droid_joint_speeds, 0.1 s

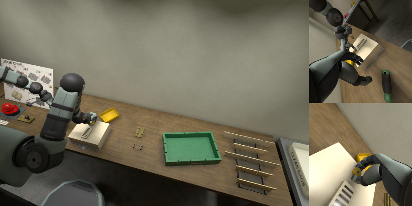R joints 130 5 25 131 30 34 13, 436 -133 80, -1 0 -100, 100 1 -1, 21, tips 13 22 104, 21 56 105, 5 56 106, -8 36 48. L joints 138 14 17 119 -15 -21 -81, 399 60 149, -2 2 -100, 2 100 2, 47, tips 13 -9 104, 20 -69 105, 5 -69 105, -8 -34 55. Torso joints 782. Base. Camera -93 -661 972, 67 14 -72, 26 -97 5

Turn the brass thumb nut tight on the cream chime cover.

[-0.36, -0.37, 0.74, -0.38, 1.59, -0.96, 2.24, 0.92, 0.002, 0.031, -0.005, -0.003, -0.012, -0.002, -0.002, -0.012, -0.004, 0.000, 0.000, 0.000, -0.01, 0.01, -0.01, 0.00, -0.01, 0.01, -0.02, 0.41, 0.000, 0.000, 0.000, 0.000, 0.000, 0.000, 0.000, 0.000, 0.000, 0.000, 0.000, 0.000, 0.005, 0.000, 0.000, 0.00]
